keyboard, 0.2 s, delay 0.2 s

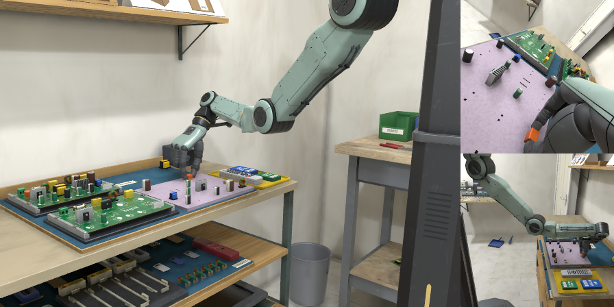R -135 377 1431, -3 100 -4, -67 -5 -74, 8, tips 20 36 149, 21 73 151, 7 53 89, -14 48 79. Base. Camera 418, 0 21 98, 100 -1 0

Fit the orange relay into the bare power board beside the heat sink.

> a1 r10 s1 x8 thumb 1 7 -2 index 1 -6 -1 middle 1 0 -4 ring 0 0 -4
